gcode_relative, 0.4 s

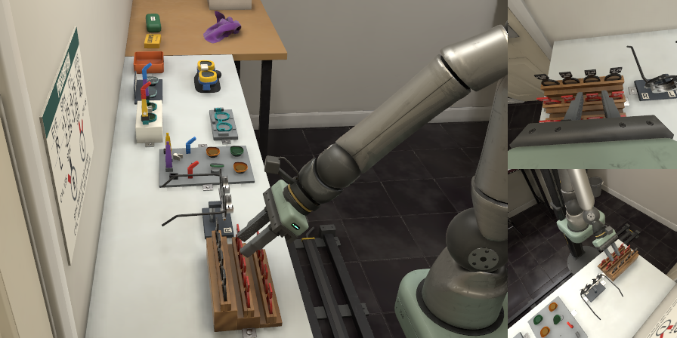R 455 -72 95, 70 0 -71, 0 -100 0, 34. Camera 575 708 766, -14 -83 -54, -99 14 3

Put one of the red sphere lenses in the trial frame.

G91 G1 X2.5 Y-0.5 Z-2.4 A0.0 B-0.2 C0.0 S28.0
